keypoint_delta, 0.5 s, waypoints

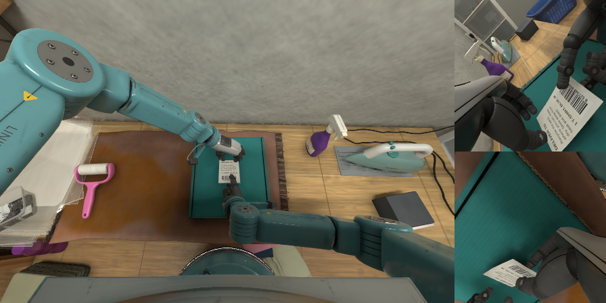R 12 607 171, -7 34 94, -27 90 -35, 5, tips 15 33 124, 15 61 126, 6 44 74. L 8 608 254, 0 100 0, -100 0 -1, 29, tips 15 -25 125, 21 -69 125, 4 -69 126. Base. Head 0 65. Camera 725, 0 91 42, 100 0 0

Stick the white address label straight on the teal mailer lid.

R500515495501496501499505498t500500500i500501501m500500499 L500510494495500500504500500t500500500i500500500m500500500 E501500
